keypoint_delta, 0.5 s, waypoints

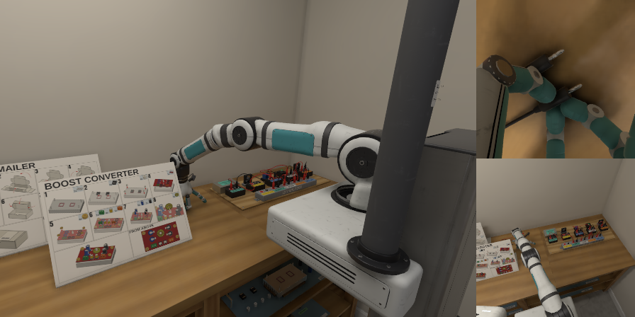R -237 569 1085, -3 99 14, 21 14 -97, 10, tips 0 -14 132, 109 -35 132, 7 11 132, -8 10 132, -108 -35 133. Base. Camera 570, 1 28 96, 100 -4 0

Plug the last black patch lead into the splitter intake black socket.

R501501500501502494499500503t500501499i492503506m499499499r500499499l501500501 B500500500
